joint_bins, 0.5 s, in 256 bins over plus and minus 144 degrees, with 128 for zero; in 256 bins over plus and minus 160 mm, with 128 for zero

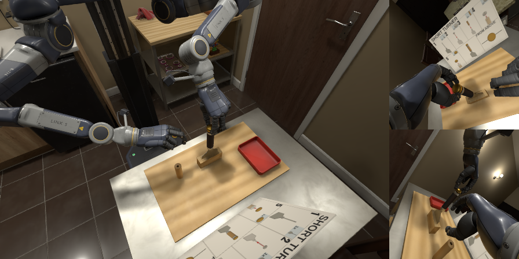R joints 46 75 -115 95 12 9 56, 488 10 973, 24 52 -82, 34 74 57, 43, tips 15 18 124, 24 77 125, 6 76 125, -10 40 66, -21 39 60. L joints 37 103 -102 103 62 -64 81, 532 125 1041, 0 -1 -100, -100 -7 0, 20, tips 14 -30 125, 25 -65 126, 6 -64 125, -10 -43 56, -22 -42 51. Torso joints 638. Base. Camera 858 -103 1521, -56 28 -78, 49 87 -4

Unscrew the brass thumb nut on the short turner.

128 128 128 128 128 128 128 116 128 128 128 128 128 128 128 128 128 128 128 128 128 128 128 109 125 127 109 139 97 168 14 130 128 128 127 129 128 128 128 128 128 128 128 128 128 128 128 128 128 128
